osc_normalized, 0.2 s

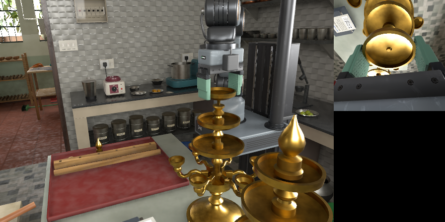R 379 411 374, 0 0 -100, -100 -6 0, 79. Base. Camera 727 946 528, -34 -89 -31, -93 37 -3

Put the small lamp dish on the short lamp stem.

[0.000, -0.001, -0.029, 0.000, 0.000, 0.000, -0.47, 0.000, 0.000, 0.000]
